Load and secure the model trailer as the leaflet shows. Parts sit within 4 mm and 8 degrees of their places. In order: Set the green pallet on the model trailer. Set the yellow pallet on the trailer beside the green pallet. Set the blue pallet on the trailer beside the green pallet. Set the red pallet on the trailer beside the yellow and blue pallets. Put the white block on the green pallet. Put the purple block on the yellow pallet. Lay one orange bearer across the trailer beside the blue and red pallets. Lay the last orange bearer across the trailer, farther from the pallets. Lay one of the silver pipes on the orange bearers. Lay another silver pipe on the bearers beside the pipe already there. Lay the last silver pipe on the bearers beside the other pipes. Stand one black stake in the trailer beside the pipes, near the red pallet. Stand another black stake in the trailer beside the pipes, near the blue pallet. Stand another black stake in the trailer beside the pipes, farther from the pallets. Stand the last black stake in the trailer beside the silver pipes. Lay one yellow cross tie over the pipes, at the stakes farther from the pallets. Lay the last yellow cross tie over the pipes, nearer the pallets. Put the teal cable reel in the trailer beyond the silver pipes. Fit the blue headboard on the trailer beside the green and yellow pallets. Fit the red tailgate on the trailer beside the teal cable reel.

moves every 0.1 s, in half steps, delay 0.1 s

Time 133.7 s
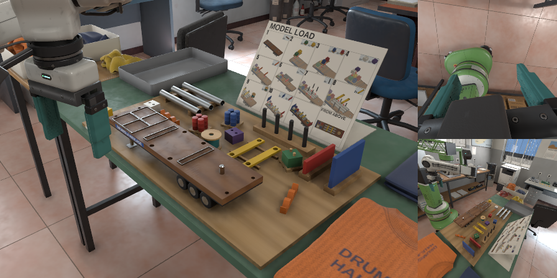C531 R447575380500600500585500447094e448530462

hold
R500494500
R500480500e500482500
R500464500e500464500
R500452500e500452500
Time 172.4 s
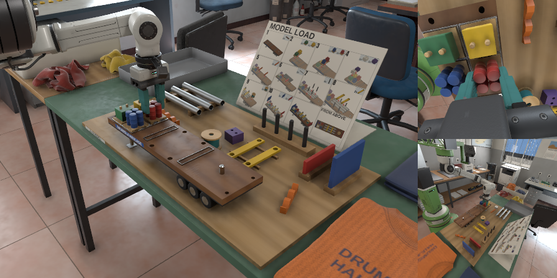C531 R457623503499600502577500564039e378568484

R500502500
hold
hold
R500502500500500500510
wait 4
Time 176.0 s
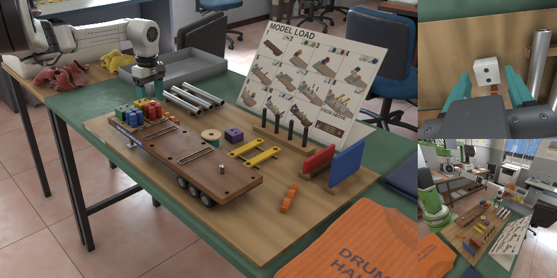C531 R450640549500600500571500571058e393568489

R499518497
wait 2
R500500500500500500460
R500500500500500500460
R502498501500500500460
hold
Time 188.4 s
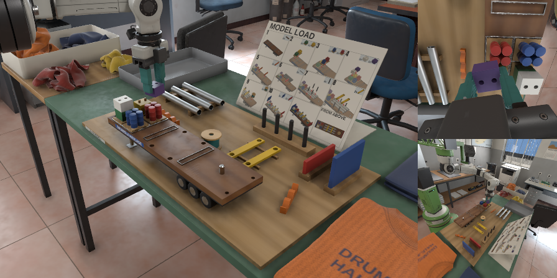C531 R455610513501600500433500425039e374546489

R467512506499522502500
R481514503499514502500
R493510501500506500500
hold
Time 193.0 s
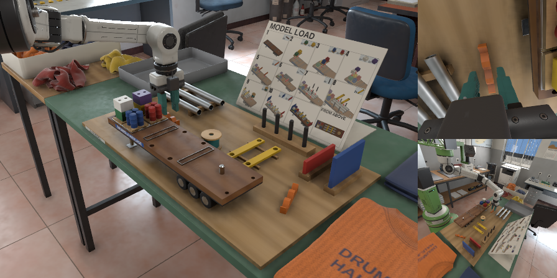C531 R465639532500600500418500443031e396560493

R500526500
R500516500
hold
hold
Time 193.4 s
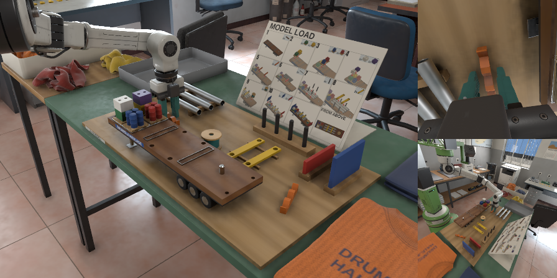C531 R465644532500600500418500442031e396563492

R501498498502500501468
hold
hold
hold
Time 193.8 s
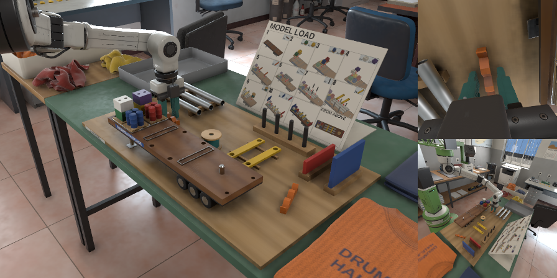C531 R465644532500600500418500442028e396562492

hold
hold
hold
hold
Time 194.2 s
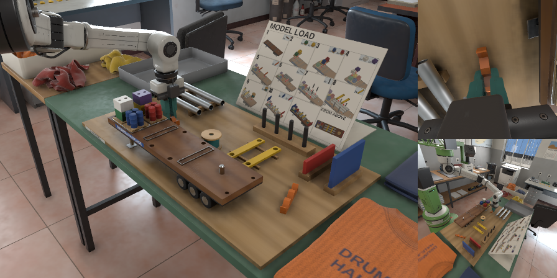C531 R465644532500600500418500442013e396562492

R500496500
R500482500
R500464500
R500446500500492500500
R500436500498482499500
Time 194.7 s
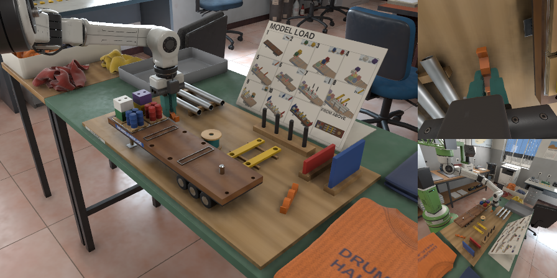C531 R465637532500600501420500440013e395559493

R500434496498472499500e485468505
R500436494500464500500e487464506
R499438491500462500500
R499438487500462500500
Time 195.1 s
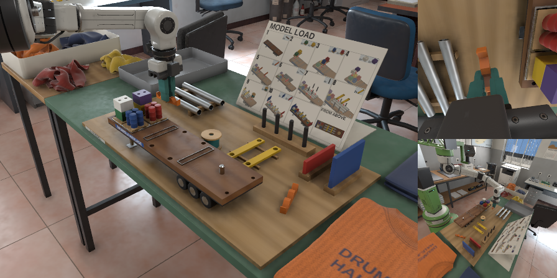C531 R465624531500600500436501423013e392552494

R498442478500462500500
R500444472499462502500
R500452463497462501500
R498458456498462499500e479478498
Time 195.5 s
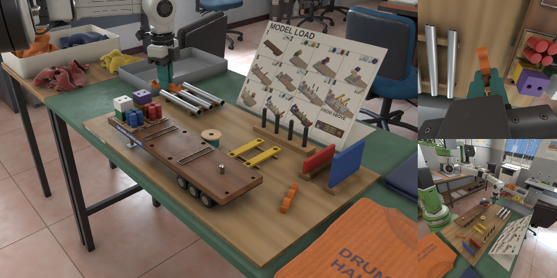C531 R465612525500600500461500408013e389548494

R497468447500462500500e480486496
R499480444500462500500e483496495
R499492439498462499500
R497500438498462499500
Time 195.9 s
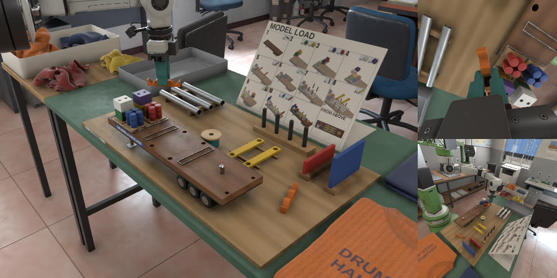C531 R465607513501600500488501401013e384547493

R499506437499460502500
R499512439499460502500
R500516440498462499500
R498518441498462499500e492520493
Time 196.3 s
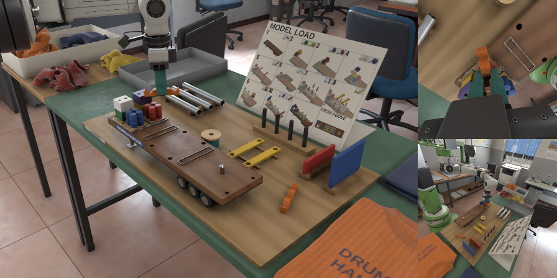C531 R464610500500600500517500401013e382551492

R498522441500462500500e494520493
R498528445500462500500e497526492
R499534450500462500500
R498538456499462502500
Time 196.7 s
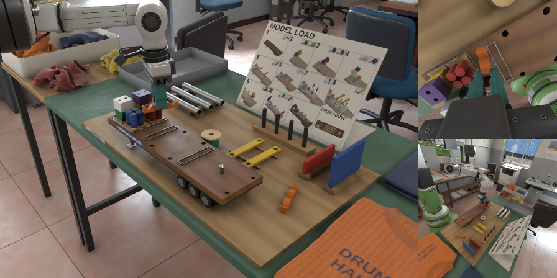C531 R464616488500600501544500410013e381556490

R500540468498466499500
R501538481498472499500
R500532489500480500500
R500522496500486500500
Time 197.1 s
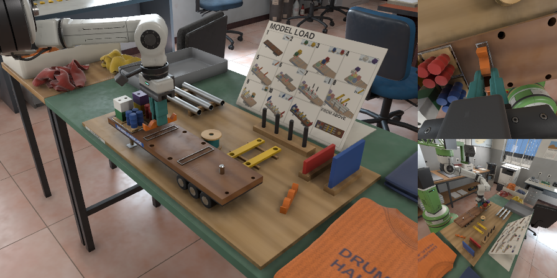C531 R464624483500600500562500421013e381564487

hold
R500502500500498500500
hold
hold
hold
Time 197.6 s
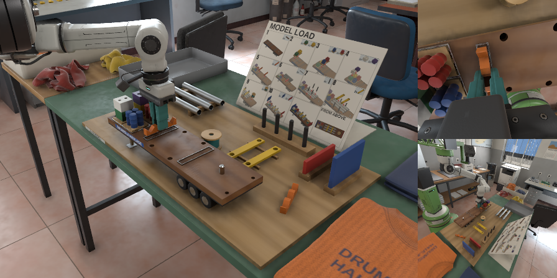C531 R464625483500600500564500423013e381565487

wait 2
R500508500
R501516498
R501518498
R500514500502500501500
hold
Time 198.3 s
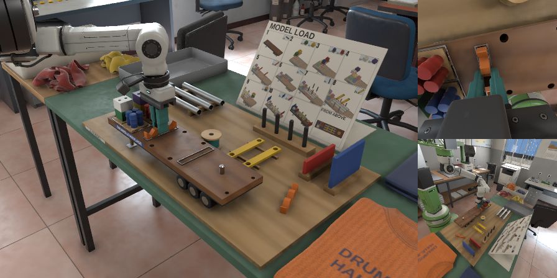C531 R464628483500600500564500423013e382567486

R500502500
hold
hold
R500502500500500500511
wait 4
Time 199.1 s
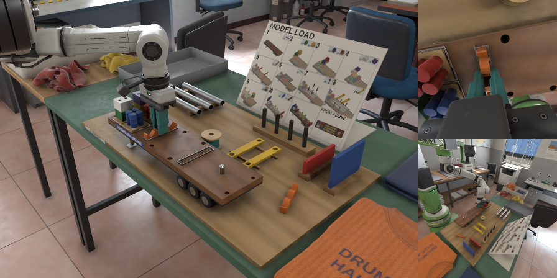C531 R464629483500600500564500423018e382567486

hold
R500492500
R500484500
R500474500
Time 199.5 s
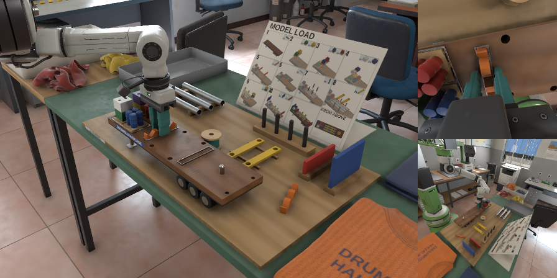C531 R464628483500600500564500423024e382566487

R500466500e501478509
R511462494500498500500
R533464483500494500500
R559472470500492500508
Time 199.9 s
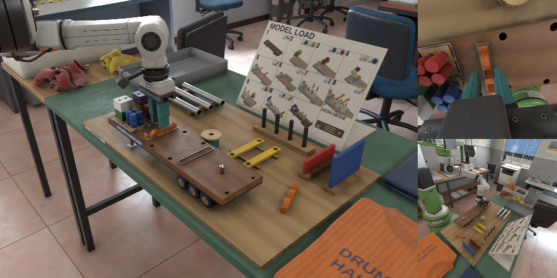C531 R466621482500600500565500424024e385563489

R584486458500490500500
R597496452500488500500e610510520
R600502449500488500500e615508514
R599506447500488500500e613512504
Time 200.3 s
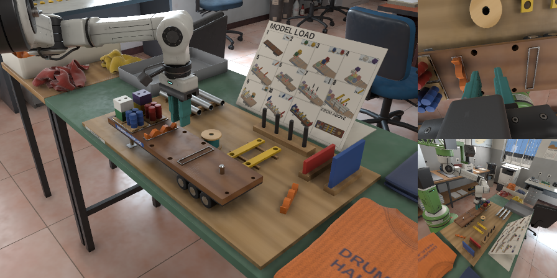C531 R484618474500600501571501429024e407564493

R598508444500488500500e612514495
R595508441500488500500e608514487
R594508438499488497500e605512480
R591510435499488497500e603510474
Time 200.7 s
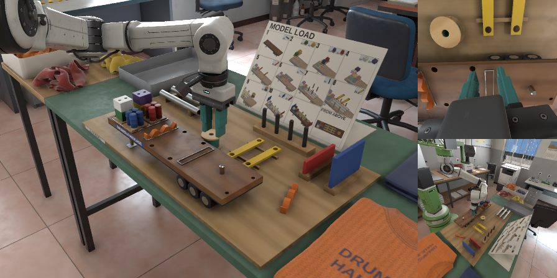C531 R504620462499600500577501436032e431567491

R588512432501488498500
R587514429501488498500
R583518428500490500500
R579524426500488500500e588508451
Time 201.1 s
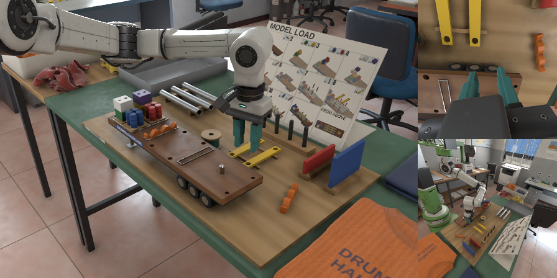C531 R523623447500600500582500443032e452570482

R575532426501488498500e582508447
R565540434501490498500e566514447
R551548447501492498500e549518453
R533546466499492497500e531518465
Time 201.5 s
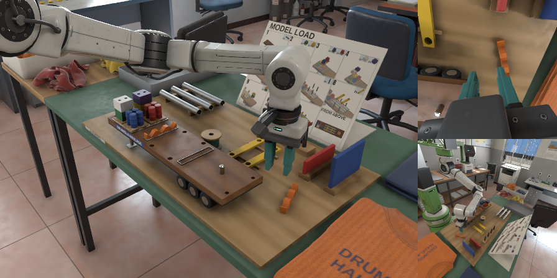C531 R538630432499600500587501450032e468572471

R517538483499494497500
R507526494
R501512498
R500502500500500500500
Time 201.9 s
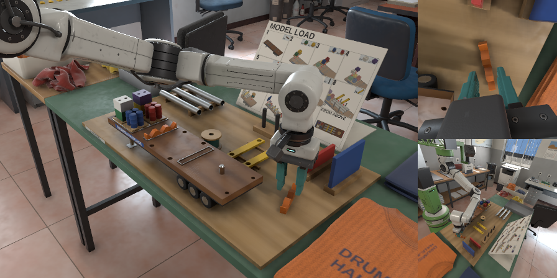C531 R542638429500600500588500453032e469575468

hold
hold
R502510501
R501522503
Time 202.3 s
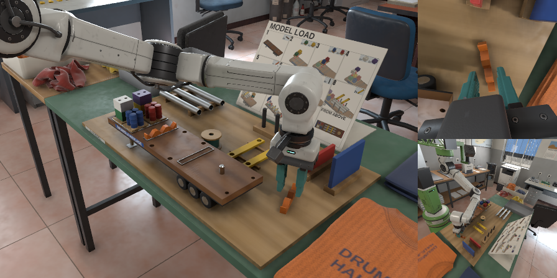C531 R542639429500600500588500453032e469575468

R502530501500498500500
R500528500
R500516500
R500504500
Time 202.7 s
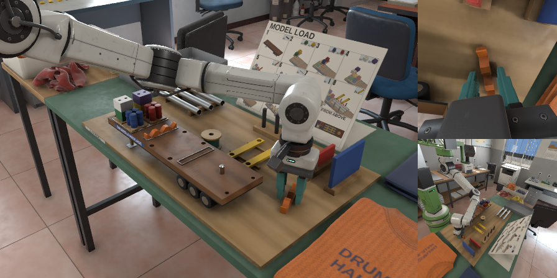C531 R542644429500600500589500454032e469578466

hold
R500500500500500500468
hold
hold
hold
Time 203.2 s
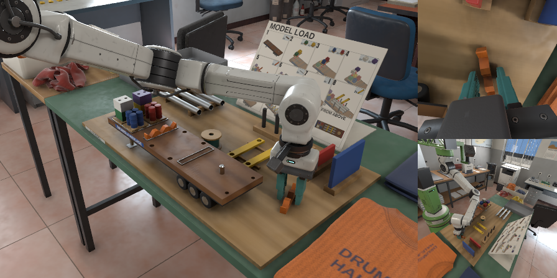C531 R542644429500600500589500454022e469578466

hold
hold
R498496499
R500482500
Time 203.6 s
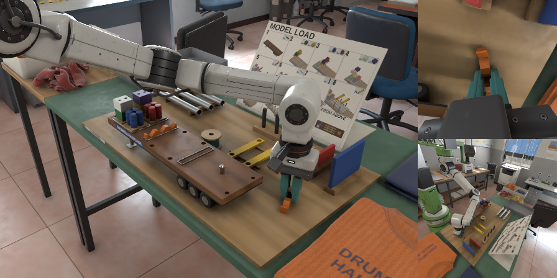C531 R542644429500600500589500454014e469578466

R500462500500502500500
R492440503500506500500e501470520
R482426508500510500500
R463424517500514500500
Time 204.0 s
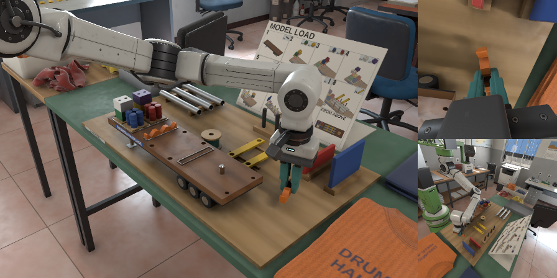C531 R540632430500600500587500450013e468572470

R444432527500516500500
R428448536500516500500e441482552
R415464539499516502500e431488550
R410478542499516502500e421494546
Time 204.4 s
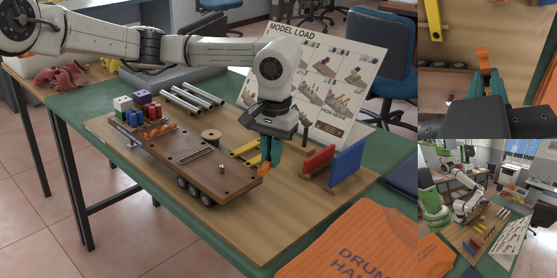C531 R526621437501600500580499440013e456569481

R409488543501516503500e413500540
R408496543501516503500e410500535
R408500541499516502500e403500532
R410504542499514502500e401500527
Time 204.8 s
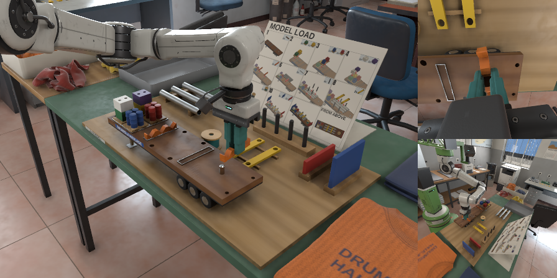C531 R507619446501600500573500431013e436569489

R415508541500514500500e402498519
R426514535500514500500
R442518526499510502500
R461520517499508502500
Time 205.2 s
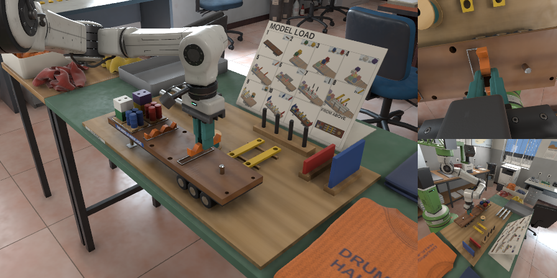C531 R491622453500600500566500425013e418569492

R479520509
R492512503500502500500
hold
R500500500
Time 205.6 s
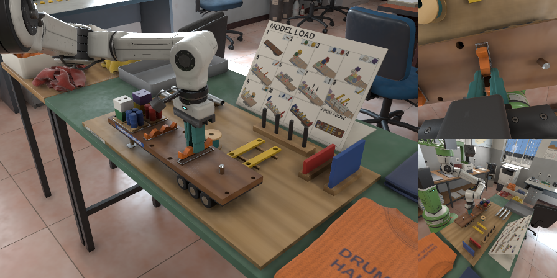C531 R488625454500600500564500423013e414570491

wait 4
R500508500
R500518500502500501500
R500518500
R500514500
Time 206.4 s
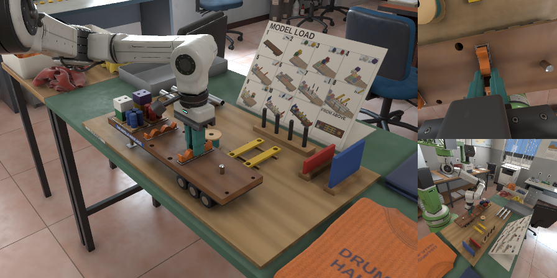C531 R488628454500600500564501423013e414571491

R500508500
hold
hold
R500500500500500500510
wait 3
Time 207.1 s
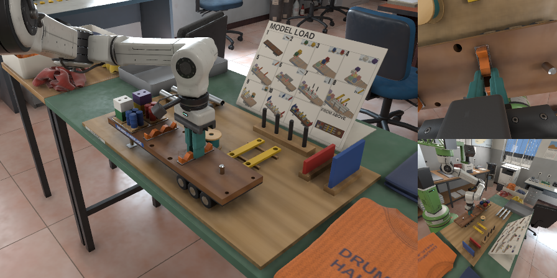C531 R488629454500600501564501423013e414572490

hold
hold
R500494500
R500486500
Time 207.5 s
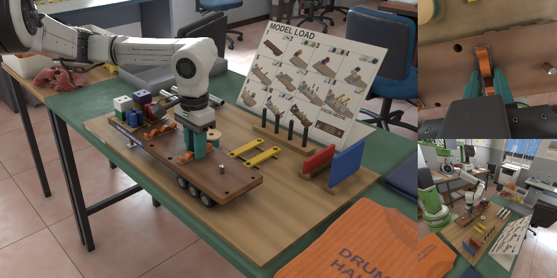C531 R488628454500600500564501423023e414572490

R500474500
R500466500
R499464508500506500500e500476511
R496468522500514500500e490468513
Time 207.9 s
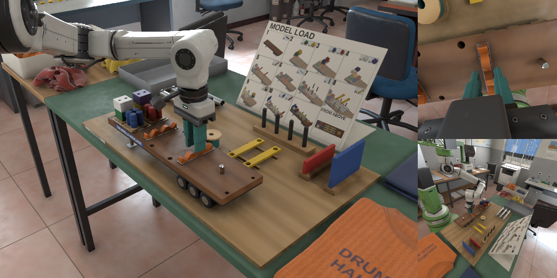C531 R488622455500600501563501422023e415568492

R494476543500522500517
R490488563500530500500
R487496577500534500500
R486502583500536500500
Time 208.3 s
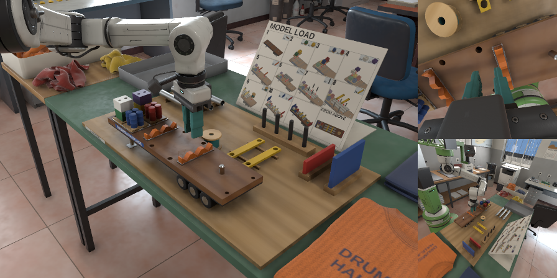C531 R486619467500600501546501411031e408562494

R486508583500538500500
R486510583500538500500
R486510583500536500500
R486510583500536500500e480480503
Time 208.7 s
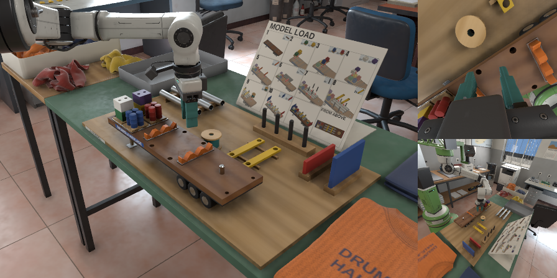C531 R483621485500600500520500402040e401558495

R486512583500538500500e481480503
R486512583501538498500e490484503
R487512581501536498500
R487510581502536501500
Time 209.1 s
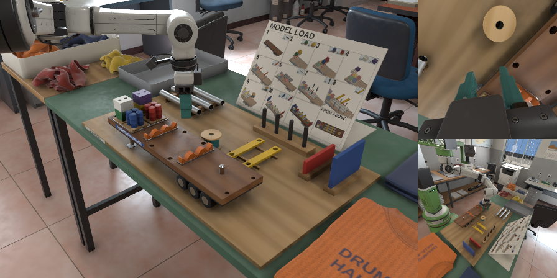C531 R480624503500600500493500400040e399555495

R488510584502536501500
R488510584500538500500
R487512581501538498500
R487512581501538498500
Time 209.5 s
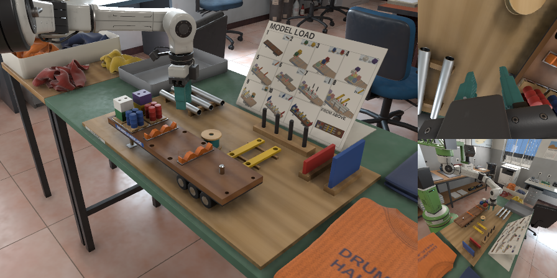C531 R478626521500600500466500406040e400554496

R487512581502536501500
R487510581502536501500
R487512581503536499500e530494506
R487514581501536498500
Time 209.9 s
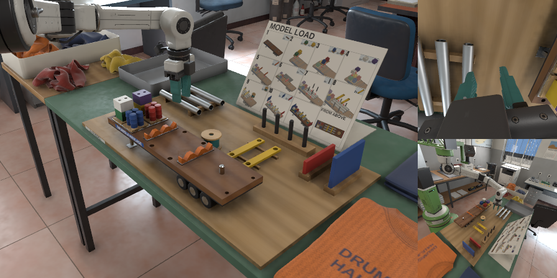C531 R475629538500600500442500418040e406554496

R488514573500534500500
R491518561502530501500
R494518547503524499500
R495518528503516499500
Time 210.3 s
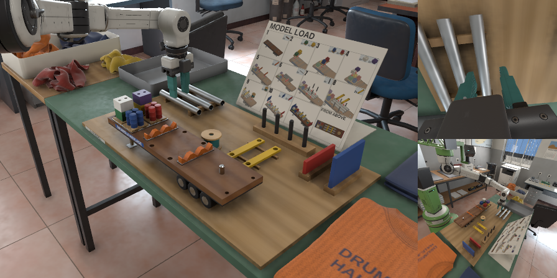C531 R473632552500600500426500433040e414555496

R497514512502510501500
R500508504
R502502501500500500500
hold
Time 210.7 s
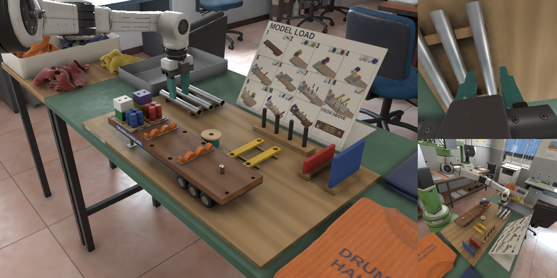C531 R472634554500600500423500436040e416556496

hold
hold
hold
R500512500
R500524500
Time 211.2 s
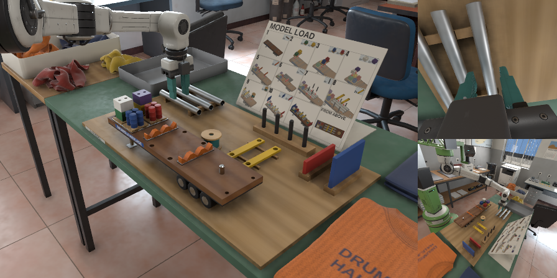C531 R472635554500600500423500436040e417557496

R500530500
R500526500
R498516499
hold
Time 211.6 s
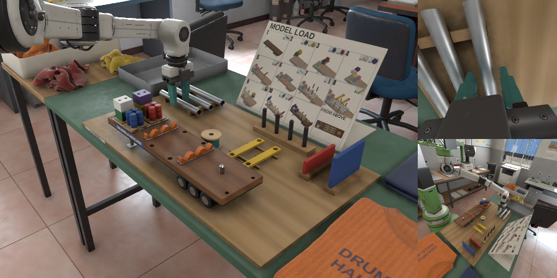C531 R472641553500600500423500436040e418560495

hold
R500500500500500500460
hold
hold
hold
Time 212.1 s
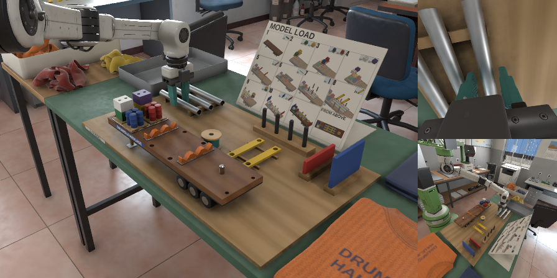C531 R472641553500600500423500436029e418560495

hold
hold
R500496500
R500482500
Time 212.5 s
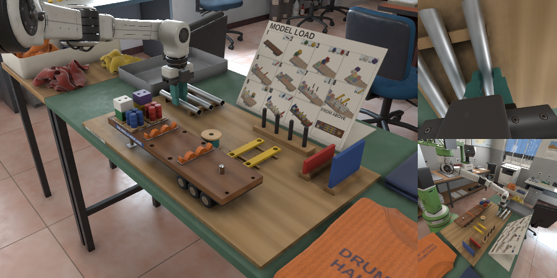C531 R472641553500600500423500436021e418560495

R499462497
R499440480499500502500e466466510
R498426456e450460512
R499426428497500503500e439460508
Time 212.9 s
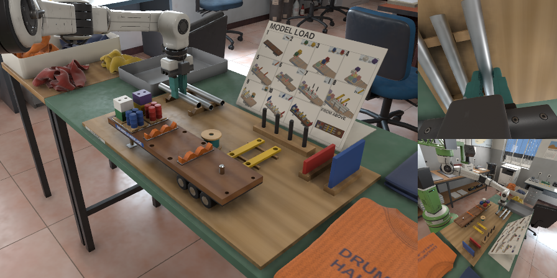C531 R472629549499600500423499436021e411554497

R496436408494500504500e437468501
R496446397494500504500e446472500
R496452393494500504500
R496458391494500504500
